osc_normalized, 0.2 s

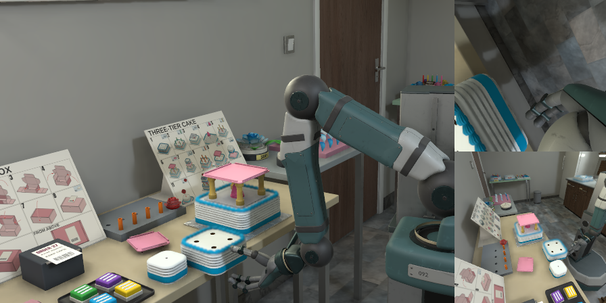R 48 -495 788, 10 -99 13, -14 -15 -98, 77, tips 15 1 124, 24 93 126, 6 93 125. Base. Camera 1155 99 1413, -85 -46 -25, -46 88 -5

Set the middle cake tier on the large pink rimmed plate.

[-0.004, -0.022, 0.000, 0.000, 0.000, 0.000, -0.60, 0.000, 0.000, 0.000, 0.000, 0.000, 0.000, 0.000, 0.000, 0.000, 0.000, 0.000, 0.000]
